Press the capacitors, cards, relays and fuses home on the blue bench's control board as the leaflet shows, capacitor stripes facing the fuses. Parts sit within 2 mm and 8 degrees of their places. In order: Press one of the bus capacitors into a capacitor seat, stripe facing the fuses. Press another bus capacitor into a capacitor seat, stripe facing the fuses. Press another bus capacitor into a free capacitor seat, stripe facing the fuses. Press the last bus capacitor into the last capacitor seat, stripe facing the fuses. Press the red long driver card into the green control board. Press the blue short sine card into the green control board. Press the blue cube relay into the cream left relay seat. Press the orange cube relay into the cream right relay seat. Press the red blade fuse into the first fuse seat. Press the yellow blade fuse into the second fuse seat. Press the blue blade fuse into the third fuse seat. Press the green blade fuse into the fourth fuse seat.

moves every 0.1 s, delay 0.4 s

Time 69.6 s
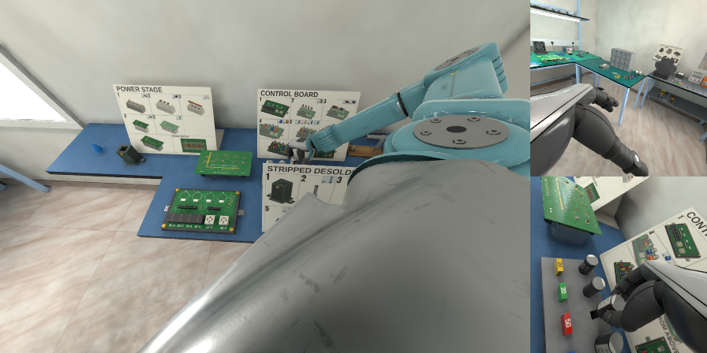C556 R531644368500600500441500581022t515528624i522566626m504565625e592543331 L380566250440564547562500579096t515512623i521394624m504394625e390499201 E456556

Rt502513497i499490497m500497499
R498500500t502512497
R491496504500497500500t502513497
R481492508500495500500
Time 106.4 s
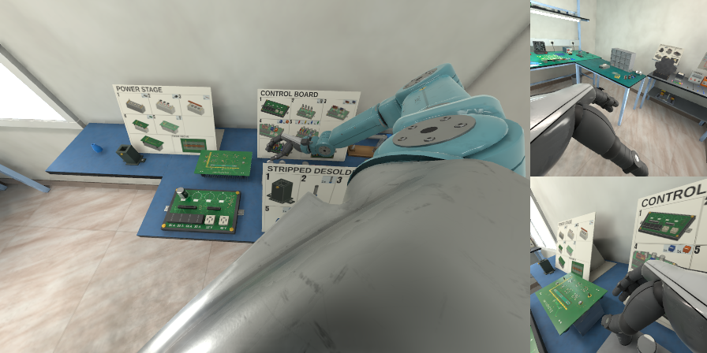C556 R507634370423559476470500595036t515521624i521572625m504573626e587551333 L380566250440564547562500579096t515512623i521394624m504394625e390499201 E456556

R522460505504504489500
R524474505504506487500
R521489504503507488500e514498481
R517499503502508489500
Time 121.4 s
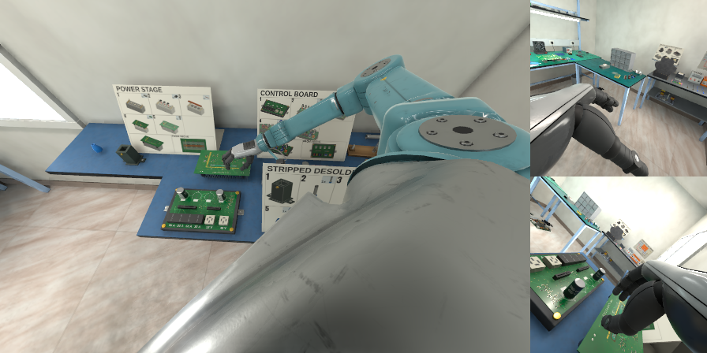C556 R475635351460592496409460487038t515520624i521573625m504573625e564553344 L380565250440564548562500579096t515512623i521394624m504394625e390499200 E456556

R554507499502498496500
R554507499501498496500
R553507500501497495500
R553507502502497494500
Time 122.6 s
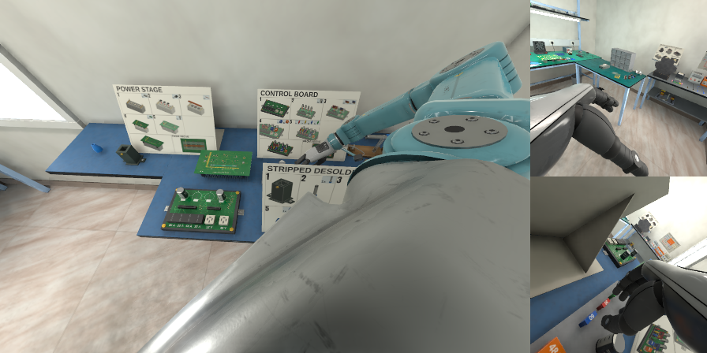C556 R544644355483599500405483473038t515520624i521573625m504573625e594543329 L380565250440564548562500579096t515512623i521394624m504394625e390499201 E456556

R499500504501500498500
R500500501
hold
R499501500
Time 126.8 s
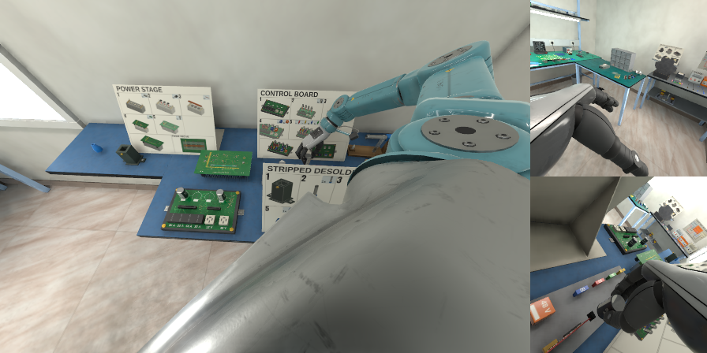C556 R545640367500600500405500468023t515527624i521565625m504564625e589543333 L380565250440564547562500579096t515512623i521394624m504394625e390499201 E456556

R499478496501501501500t502516495
R494473487504503506500
R487473477506504510500
R475478474506504514500t502518495i498486496e524494475 Le500499500
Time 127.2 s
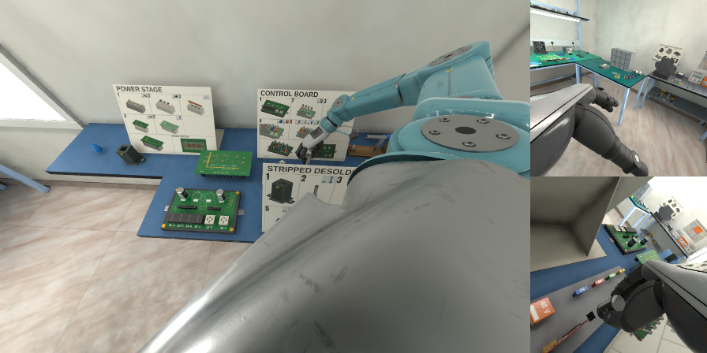C556 R545639367500600499405500467022t515527624i521565626m504564625e589543333 L380565250440564547562500579096t515512623i521394624m504394625e390499201 E456556

R465485477506504516500t502520494i498485495
R456491486503504515500m500495498
R453495493501503513500
R449496499500502512500
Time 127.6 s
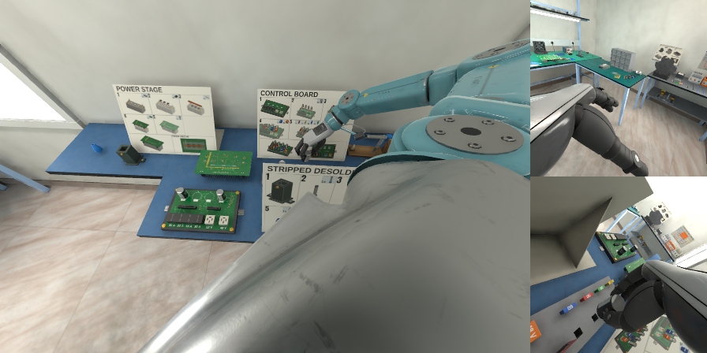C556 R540628361490599506404493471022t515527624i522565626m504564625e599539325 L380565250440564547562500579096t515512623i521394624m504394625e390499201 E456556

R449498503499502511500
R449500504498502510500
R449501505497502509500
R448502504497501507500
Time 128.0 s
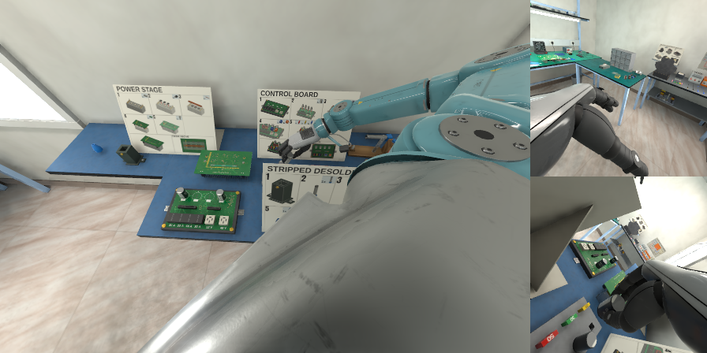C556 R520625356470595512407474476022t515527624i521565626m504564624e600540324 L380566250440564547562500579096t515512623i521394624m504394625e390499201 E456556

R448502502497501505500
R448503499497502503500
R449505496497502501500
R449508491497502498500
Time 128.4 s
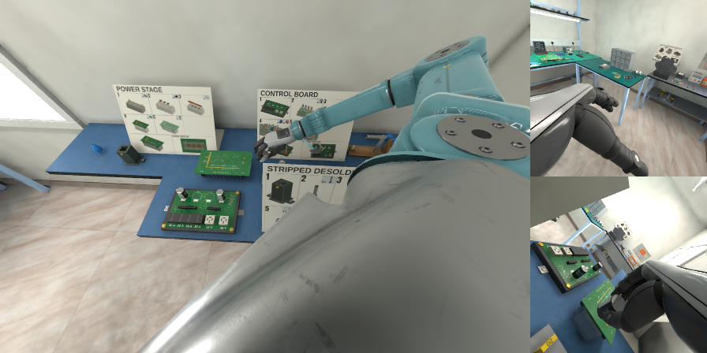C556 R497625357458590509410460479022t515527624i521565626m504564624e587542335 L380566250440564547562500579096t515512623i521394624m504394625e390499201 E456556

R450509486497503494500
R453511479497503490500
R456513475497503486500
R462514471497503484500
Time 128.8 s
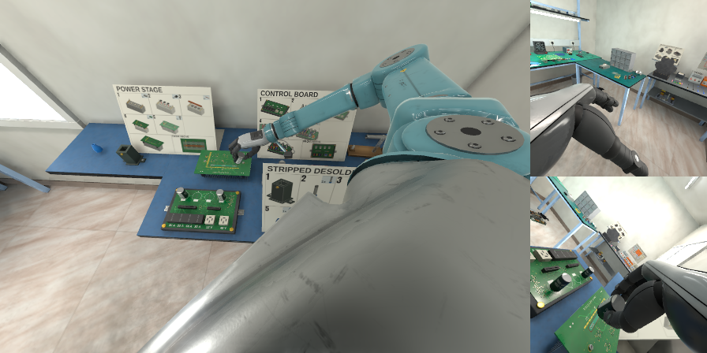C556 R475627356456589506411457483022t515527624i521565626m504564624e572548343 L380566250440564547562500579096t515512623i521394624m504394625e390499201 E456556

R467514470498503483500
R472514470498503483500
R477514473498503484500
R484517480499502488500
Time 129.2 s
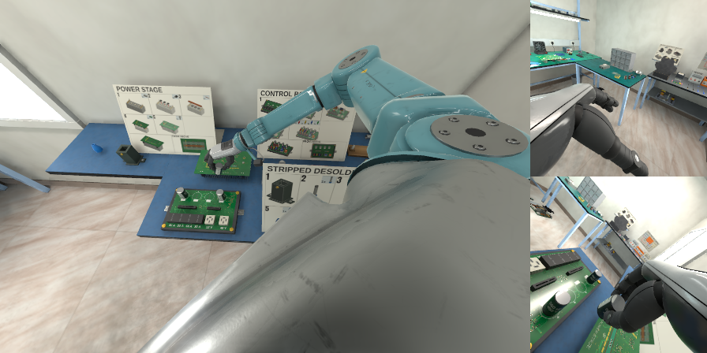C556 R456632347472596503405472489022t515527624i521565626m504564624e552550347 L380566250440564547562500579096t515512623i521394624m504394625e390499201 E456556

R490519488500502493500
R496521494500501497500
R499520498
R500513500
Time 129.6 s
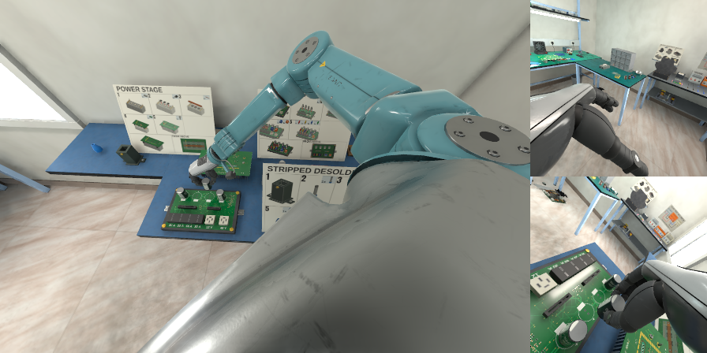C556 R445639335495600500400495494022t515527624i521565626m504564624e527544347 L380566250440564547562500579096t515512623i521394624m504394625e390499201 E456556

R500505500500500500500
R500500500
hold
hold
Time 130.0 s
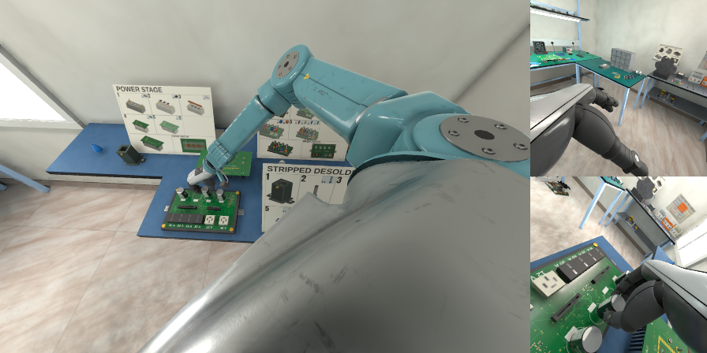C556 R444648332500600500400500495022t515527624i521565626m504564624e519549344 L380566250440564547562500579096t515512623i521394624m504394625e390499201 E456556

hold
R500503501
R500506501499501501500
R500506500
R500505500
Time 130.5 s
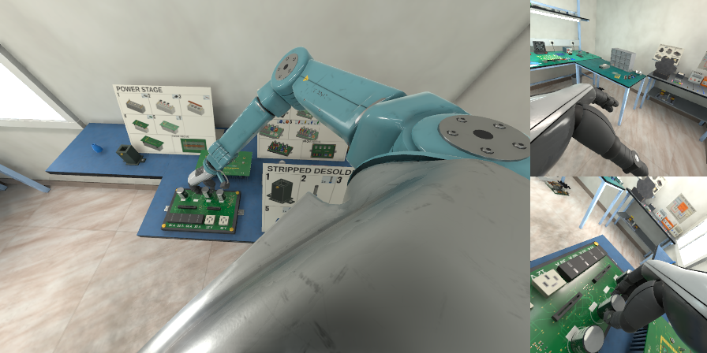C556 R444648332500600500400500495022t515527624i521565626m504564624e519550344 L380566250440564547562500579096t515512623i521394624m504394625e390499201 E456556

R500504500t501519494m501496499
R500504500
hold
hold
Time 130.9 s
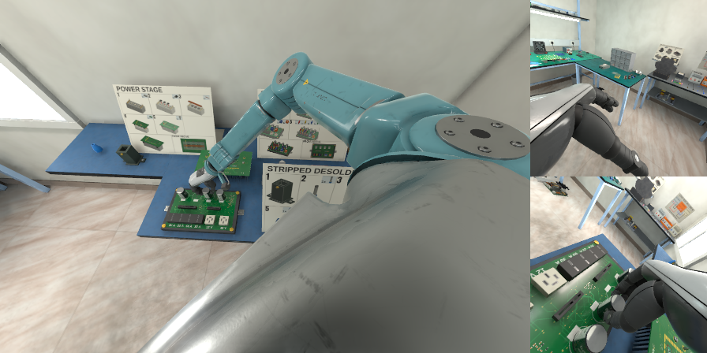C556 R444650333499600499400499496022t515527624i521565626m504564624e519552343 L380566250440564547562500579096t515512623i521394624m504394625e390499201 E456556

hold
Rt501510498i500492498m500498500
Rt500500501i500499500m500499500
Rt500499500i500501500m500501500
Rt500499500i500502500m500502500
Rt500499499i500502500m500502500
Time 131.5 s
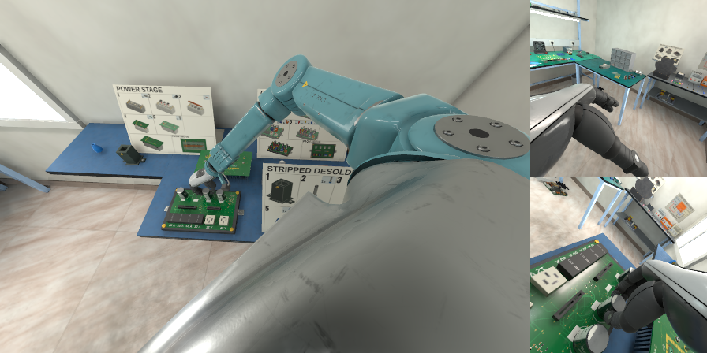C556 R443651333499600499400499496022t514527624i521565625m504565625e519553343 L380566250440564547562500579096t515512623i521394624m504394625e390499201 E456556

hold
hold
hold
R500498500t501501501i500502500m500501500
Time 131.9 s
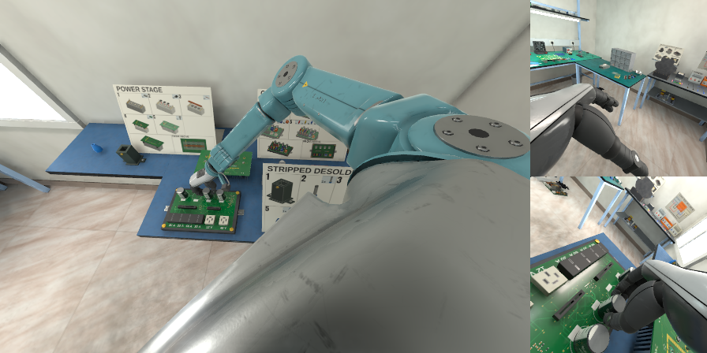C556 R444651333499600499400499496027t514525624i521567626m504567625e519553343 L380566250440564547562500579096t515512623i521394624m504394625e390499201 E456556

R501494500m500502500
R501490501501500499500
R500489501t501500500
R499492499
hold
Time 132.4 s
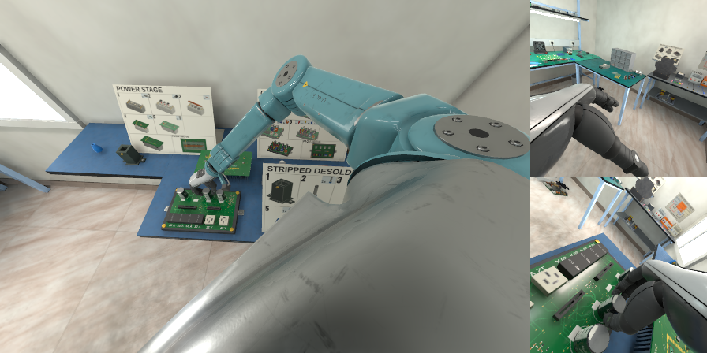C556 R444651333499600499400499496029t514524624i521569626m504568625e519553343 L380566250440564547562500579096t515512623i521394624m504394625e390499201 E456556

R500499500
hold
hold
hold
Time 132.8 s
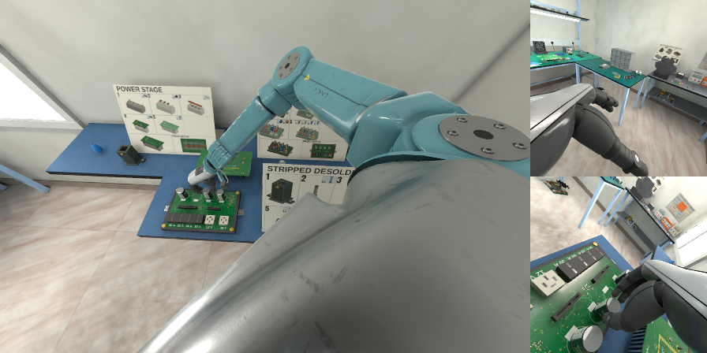C556 R444647333500600500400500496029t515525624i521569626m504569625e519549344 L380566250440564547562500579096t515512623i521394624m504394625e390499201 E456556

R500499500t500505500i500493500m500495500
hold
Rt500505500i500494500m500495500
R500500500t501507498i500494498m500499499
Rt502521493i499486495m500495498
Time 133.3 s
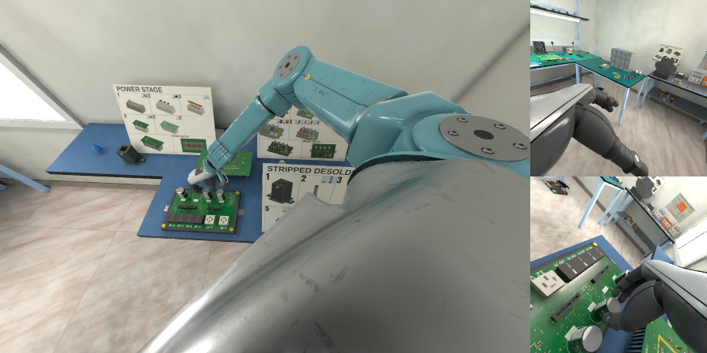C556 R444647333500600500400500496030t515525624i521569626m504569625e519549344 L380566250440564547562500579096t515512623i521394624m504394625e390499201 E456556

Rt503532487i499479492m500491496
Rt503526491i499483494m500492497
Rt502521492
hold
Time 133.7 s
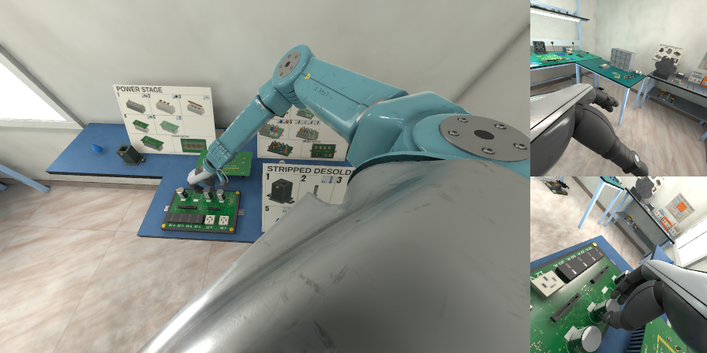C556 R444646333500600500400500496024t515526625i521565626m504565625e519549344 L380566250440564547562500579096t515512623i521394624m504394625e390499201 E456556

Rt502518493i499488495m501495498
Rt502514495i499491496m501497498
R501505501t501511496i499493497m500497499
R501507501t501509497i500494498m500498499
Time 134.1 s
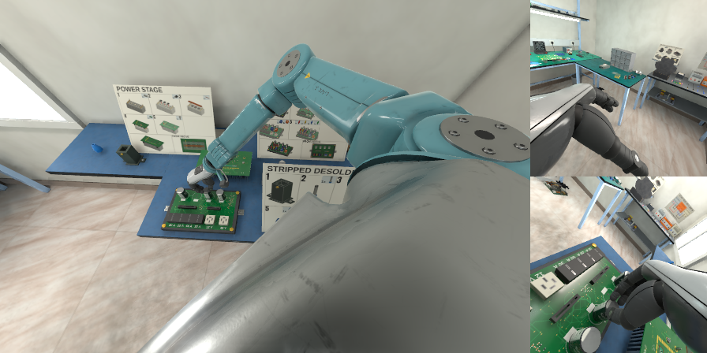C556 R444646333500600500400500496013t515534623i521560624m504563624e519548344 L380566250440564547562500579096t515512623i521394624m504394625e390499201 E456556

R501509500
R501511501t502512496i500492497m500497499
R501513501t502514495i499491497m500496499
R501513501t502516494i499490496
R501512502t502517494i499489496
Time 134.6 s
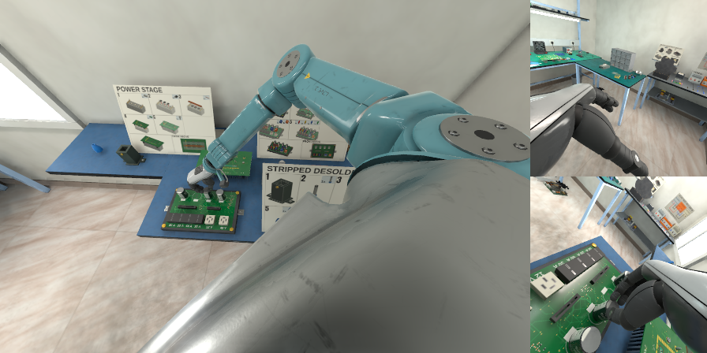C556 R443646333500600500400500496013t515533623i521560624m504563624e519549344 L380566250440564548562500579096t515512623i521394624m504394625e390499201 E456556

R501513502
hold
hold
R502503503t501515495i499492497m501498499
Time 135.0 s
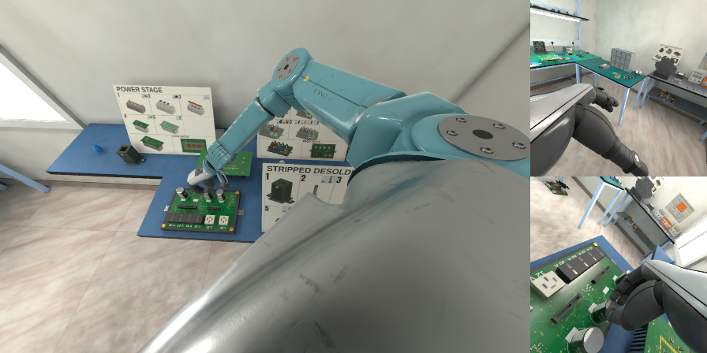C556 R443648333500600500400500496013t516533623i521560624m504563624e518550344 L380566250440564548562500579096t515512623i521394624m504394625e390499201 E456556

R502492503t501504499i499501500m500503500
R501477505500499502500t500492501i500510501m500508501
R499465508501499506500t499485502i500513501m500509501
R498468517500504514500
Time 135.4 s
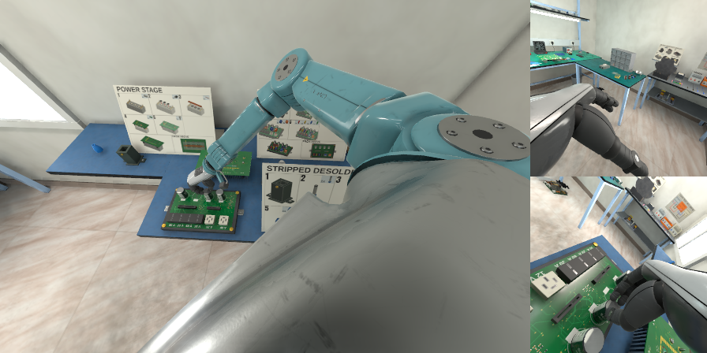C556 R443648333500600500400500496013t515533623i521560624m504563624e518550344 L380566250440564548562500579096t515512623i521394624m504394625e390499201 E456556

R499476529500509522500
R509483539501509526500
R522487543502505526500m500501500
R537492537505495521500
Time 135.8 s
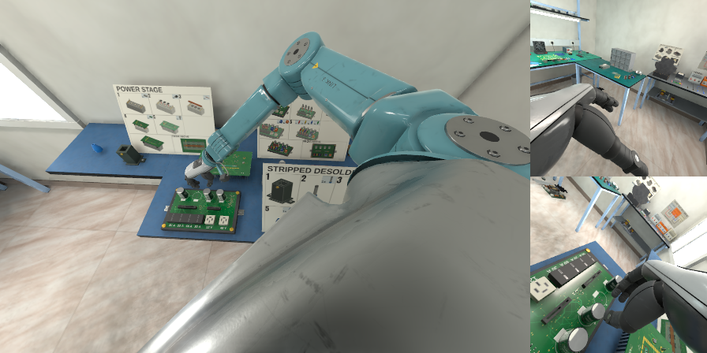C556 R443637335494600501400494495031t515525624i521570625m504571625e522544346 L380565250440564548562500579096t515512623i521394624m504394625e390499201 E456556

R548497528509486514500
R552499518512480508500
R554501511513477504500
R554502507513475500500
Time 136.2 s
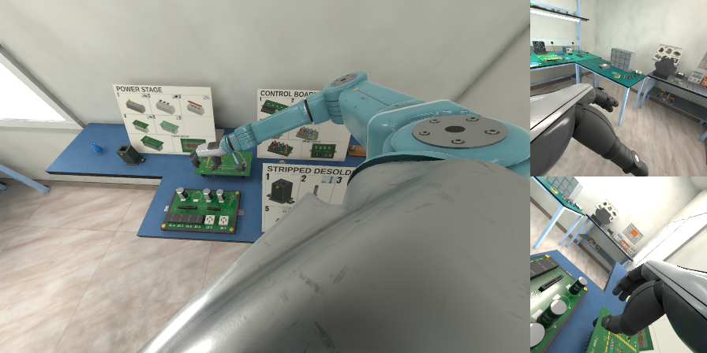C556 R447630350460591504409459503038t515520624i521573625m504573625e549560345 L380566250440564548562500578096t515512623i521394624m504394625e390499201 E456556

R553503505514474497500
R550503504514474496500
R548503503513474496500
R545503502513474495500
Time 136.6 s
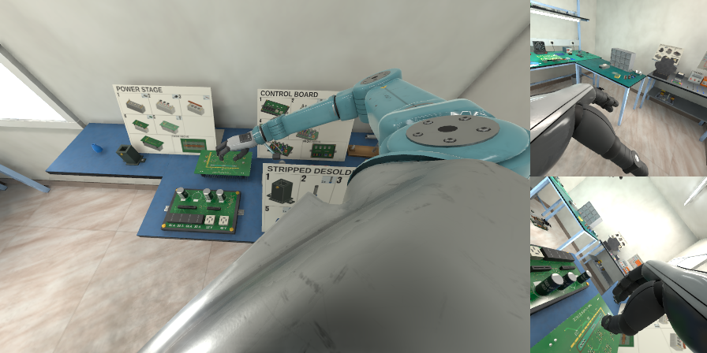C556 R469629358449586506418453469038t515520624i521573625m504573625e565558342 L380566250440564548562500579096t515512623i521394624m504394625e390499201 E456556

R543504502513474494500
R541504502513473494500
R539504502513473494500
R536504502512473493500
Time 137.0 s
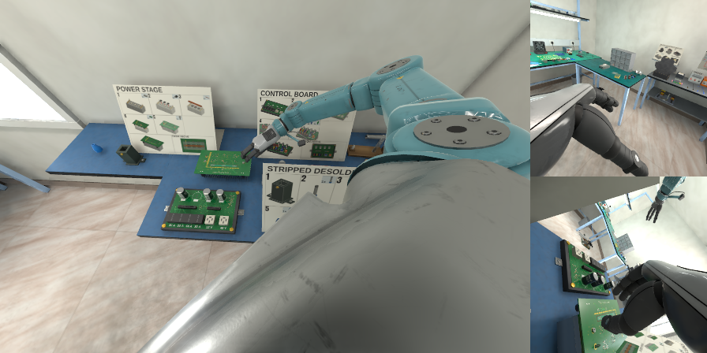C556 R491629359451587505435467432038t515520624i521573625m504573625e571552342 L380566250440564547562500579096t515512623i521394624m504394625e390499201 E456556

R533503503511473492500
R529504503511473492500
R525504503510473493500
R521504503509473492500
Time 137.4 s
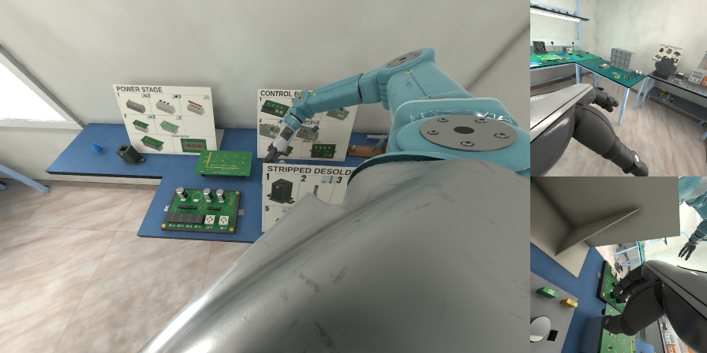C556 R508631360456590504465487407038t515520624i521573625m504573625e574549341 L380566250440564547562500579096t515512623i521394624m504394625e390499201 E456556

R517505504509473492500
R512505505509472492500
R508505506508472491500e482496507
R503505506507473491500
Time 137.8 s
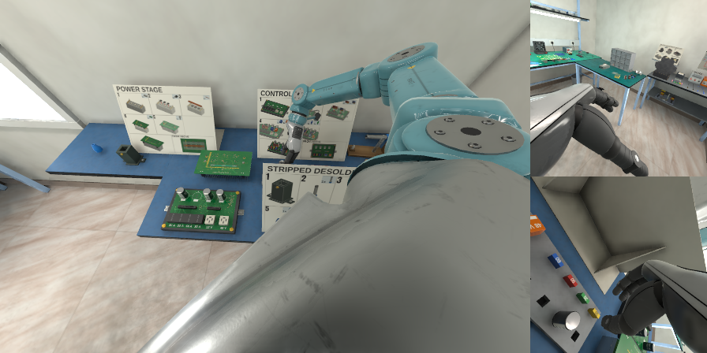C556 R520632361464593502504504400038t515520624i521573625m504573625e573547342 L380566250440564547562500579096t515512623i521394624m504394625e390499201 E456556

R499506506506473491500
R496506507505473491500
R492506508504472491500
R488507508504472491500
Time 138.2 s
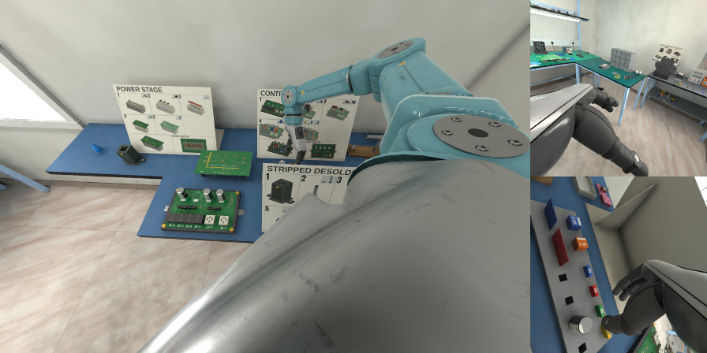C556 R526635363475597501544513411038t515520624i521573625m504573625e568545344 L380566250440564547562500579096t515512623i521394624m504394625e390499201 E456556

R487509508503473491500
R487510507502474492500
R488512505501476493500
R492515504501482495500
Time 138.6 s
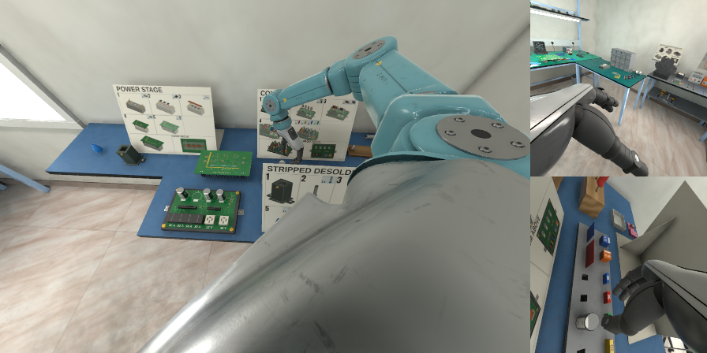C556 R524637366487599500578510438038t515520624i521573625m504574625e557546347 L380566250440564547562500579096t515512623i521394624m504394625e390499201 E456556

R496517502500489497500
R499512501500495499500
hold
hold
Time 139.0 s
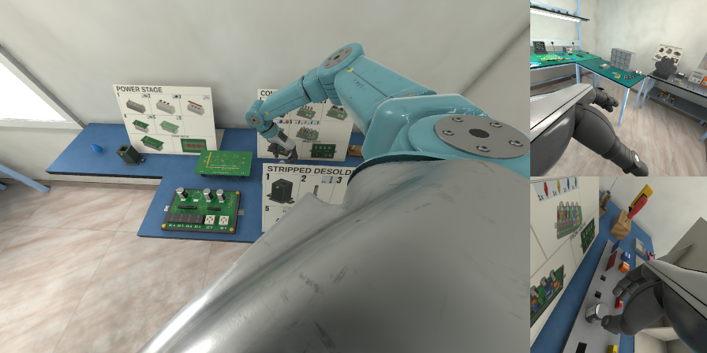C556 R519642369499600500596501471038t515520624i521573625m504573625e544549348 L380566250440564547562500579096t515512623i521394624m504394625e390499201 E456556

hold
R500502500500497500500
R501503499500495500500
R502504499500494500500
R503505500500495501500
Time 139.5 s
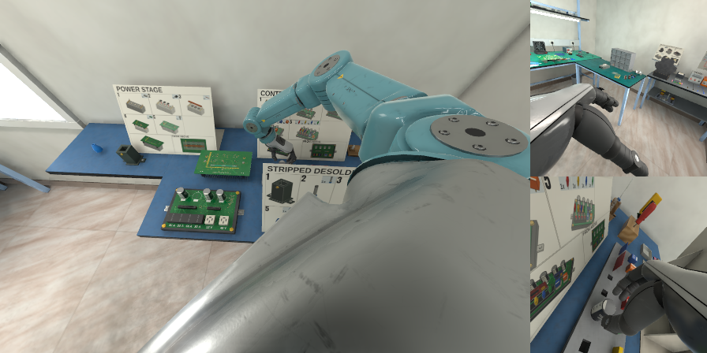C556 R519646369500600500597500477038t515520624i521573625m504573625e540552347 L380566250440564547562500579096t515512623i521394624m504394625e390499201 E456556

R502508500500497501500
R501511500500498500500
R500512500
R500511500
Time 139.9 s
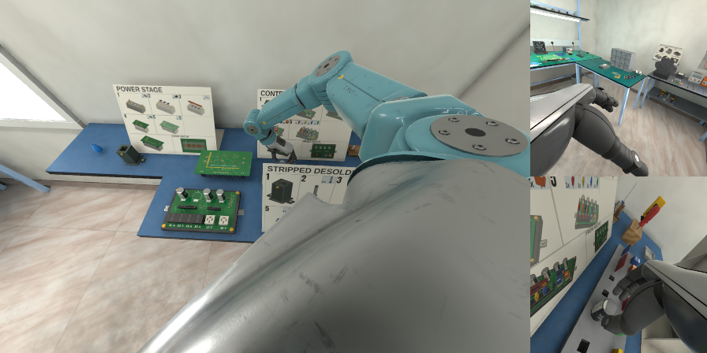C556 R519647369500600500599500483038t515520624i521573625m504573625e540552347 L380566250440564547562500579096t515512623i521394624m504394625e390499201 E456556

R500506500
hold
hold
Rt500503500i500497500m500498500
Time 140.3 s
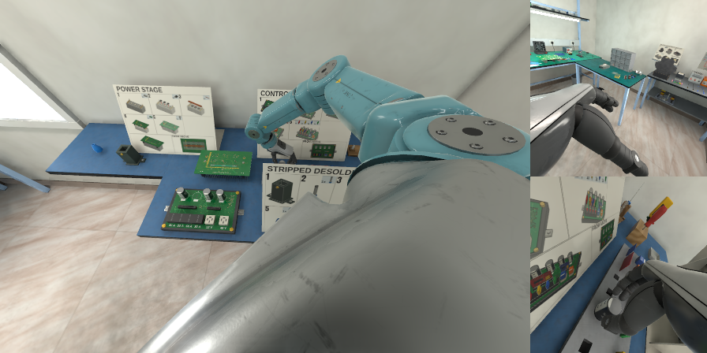C556 R520651369500600500599500487038t515520624i521573625m504573625e539555347 L380566250440564547562500579096t515512623i521394624m504394625e390499201 E456556

Rt500505500i500492500m500492500
Ri500495500m500493500
Rt500504500i500495500
Rt500504500i500496500m500496500
Rt500504500
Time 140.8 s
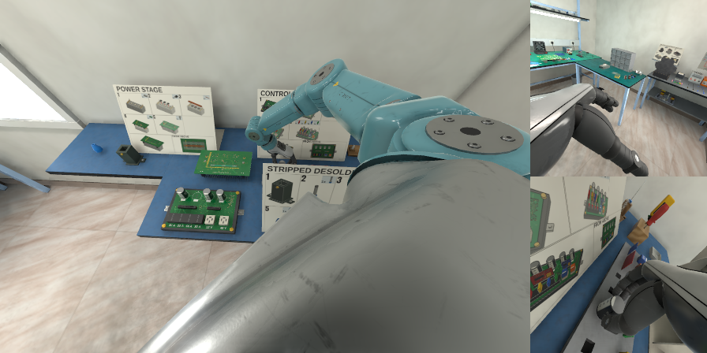C556 R520653369500600500599500487037t515521624i521573625m504573625e539556346 L380566250440564547562500579096t515512623i521394624m504394625e390499201 E456556

Rt501507498i500496498m500498499
Rt502520494i499487496m500495498
R499499500t503530489i499481493m500491496
R499494499t503528490e500493502
R500487499i499481493m501490496
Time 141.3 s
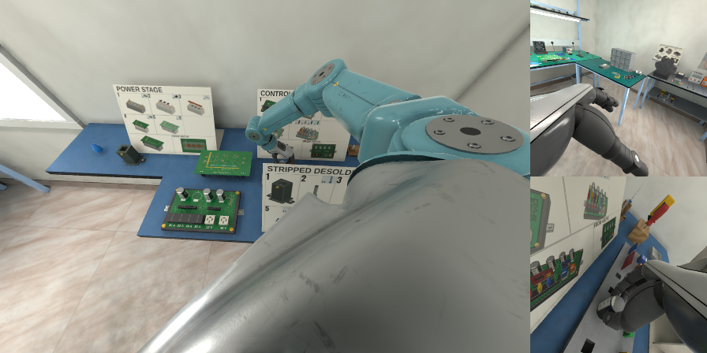C556 R520653369500600500599500487025t515525625i521566626m504565625e539556346 L380566250440564547562500579096t515512623i521394624m504394625e390499201 E456556

R500482500t503526491
R500482501t503524492i499483494m501491497
R500489500t502522493i500485495m500492497
R500496500t502520494i500486496m500493498
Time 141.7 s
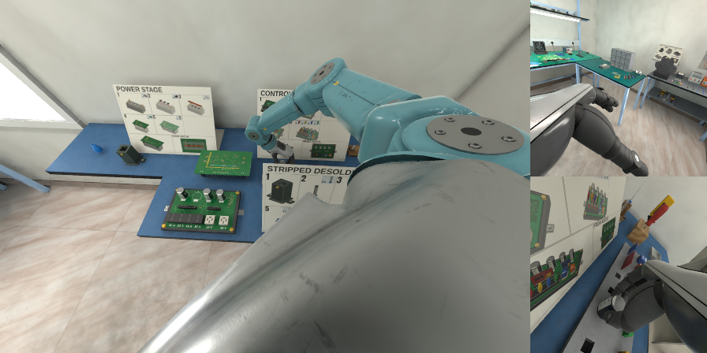C556 R519652369500600500599500487022t515528624i521565625m504565625e539555347 L380566250440564547562500579096t515512623i521394624m504394625e390499201 E456556

Rt502518495i500487496
Rt502517495i499488496m500494498
R500499500t501515496i499489497
R497493499500494500500i499490497m501495498
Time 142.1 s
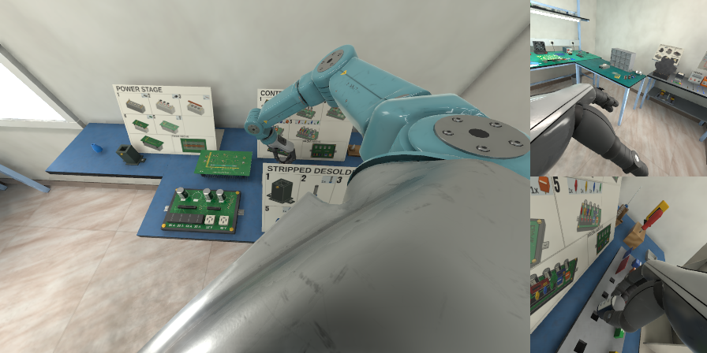C556 R519645369500600500599500487022t515528624i521565625m504565625e541550348 L380565250440564547562500579096t515512623i521394624m504394625e390499201 E456556

R493486498500487500500m501495498
R486480495500480500500e503489502
R478476493500475500500e502489501
R470474492499472499500
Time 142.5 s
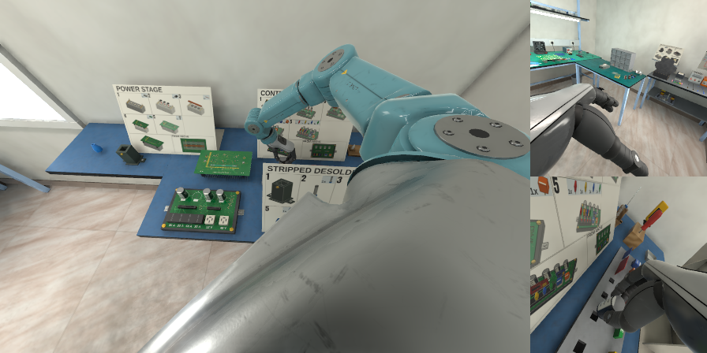C556 R519645369500600500599500487022t515527624i521565625m504564625e541550348 L380565250440564547562500579096t515512623i521394624m504394625e390499201 E456556

R465474491499471499500
R463477490499470499500
R463480491499470500500
R463484492498471500500
